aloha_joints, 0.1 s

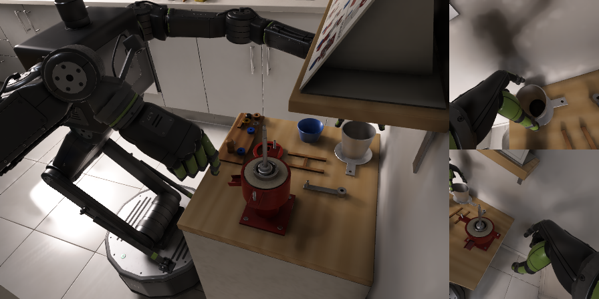R joints 103 70 -73 112 -93 82 -134, 466 -286 323, 0 18 -98, 100 0 0, 46, tips 15 5 124, 15 89 126, 6 44 74, -10 40 66, -22 39 60. L joints 84 19 -87 42 71 -49 43, 738 171 109, 5 -23 -97, -98 -19 0, 96, tips 15 12 123, 23 -103 125, 6 -106 126, -10 -40 66, -21 -39 59. Torso joints 342. Base. Camera 687 -588 686, -34 66 -68, 92 37 -10
[1.460, 0.335, -1.514, 0.729, 1.248, -0.855, 0.755, 1.00, 0.015, 0.012, 0.123, 0.023, -0.103, 0.125, 0.006, -0.106, 0.126, -0.010, -0.040, 0.066, -0.021, -0.039, 0.059, 1.795, 1.220, -1.270, 1.947, -1.631, 1.430, -2.334, 0.48, 0.015, 0.005, 0.124, 0.015, 0.089, 0.126, 0.006, 0.044, 0.074, -0.010, 0.040, 0.066, -0.022, 0.039, 0.060, 0.342, 0.000, 0.000, 0.000]

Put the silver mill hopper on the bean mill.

[1.427, 0.316, -1.506, 0.694, 1.244, -0.825, 0.741, 1.00, 0.015, 0.013, 0.123, 0.023, -0.106, 0.124, 0.006, -0.106, 0.126, -0.010, -0.040, 0.065, -0.021, -0.039, 0.059, 1.795, 1.220, -1.270, 1.947, -1.631, 1.430, -2.334, 0.48, 0.015, 0.006, 0.124, 0.015, 0.089, 0.126, 0.006, 0.044, 0.074, -0.010, 0.040, 0.066, -0.021, 0.039, 0.060, 0.342, 0.000, 0.000, 0.000]
